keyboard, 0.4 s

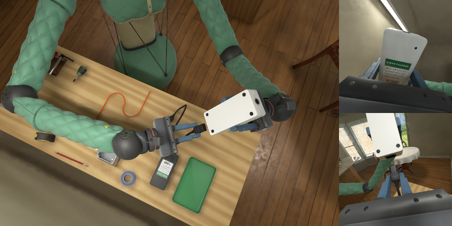R 81 687 138, 96 18 23, 23 2 -97, 23. L 166 575 160, -86 -45 -22, -26 1 97, 70. Camera 1041, 0 96 27, 100 0 0

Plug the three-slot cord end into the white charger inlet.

R> d5 r7 w1 k1 q1 x23 L> r1 x10
